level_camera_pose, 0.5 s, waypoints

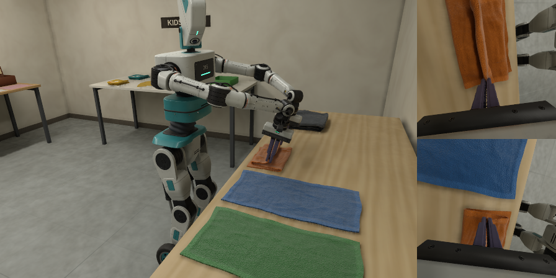R 266 589 1234, -21 97 10, -88 -23 41, 5. L 363 589 1441, -21 97 10, -88 -23 41, 4. Base. Camera 1436, -1 36 93, 100 3 0
R566647559479597510412477541005 L591647610479597510412477541004 B500500500

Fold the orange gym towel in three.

R569650557477597511413474541000 L593650609477597511412474541000
